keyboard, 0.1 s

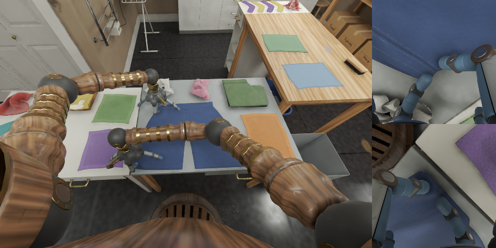R -280 855 286, 0 100 0, -5 0 100, 22, tips 0 -24 171, 139 0 163, 0 18 168, -139 0 163. L -188 854 653, 0 100 0, -13 0 -99, 23, tips 0 24 171, 141 0 162, 0 -18 168, -140 0 162. Base. Head 5 58. Camera 1672, 0 85 53, 100 0 0

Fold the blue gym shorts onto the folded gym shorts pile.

R> f1 w1 x22 thumb 0 -2 3 index -3 0 2 middle 0 4 5 ring 3 0 2 L> f1 s1 x23 thumb 0 0 2 index -2 0 2 middle 0 -2 4 ring 3 0 2
